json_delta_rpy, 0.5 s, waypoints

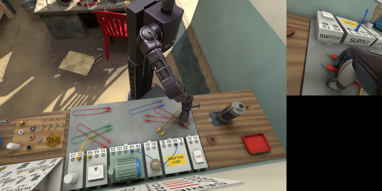R 521 -145 4, 33 13 -93, 35 -94 0, 11, tips 14 22 90, 15 54 92, 6 37 62, -8 34 56, -18 33 50. Base. Camera 488 -614 1026, -31 34 -89, 69 72 3

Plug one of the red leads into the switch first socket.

{"arm": {"position": {"x": 0.7, "y": -0.5, "z": -6.1}, "rotation": {"roll": 0.1, "pitch": 0.1, "yaw": 0.0}, "grip": 0.02, "thumb": {"thumb_x": 0.3, "thumb_y": 5.9, "thumb_z": 0.1}, "index": {"index_x": 1.1, "index_y": -9.2, "index_z": 0.1}, "middle": {"middle_x": 0.0, "middle_y": 0.0, "middle_z": 0.1}, "ring": {"ring_x": 0.0, "ring_y": 0.0, "ring_z": 0.1}, "little": {"little_x": 0.3, "little_y": 0.3, "little_z": -0.3}}, "base": {"forward": -0.1, "left": -0.1, "turn_left": 0.0}}
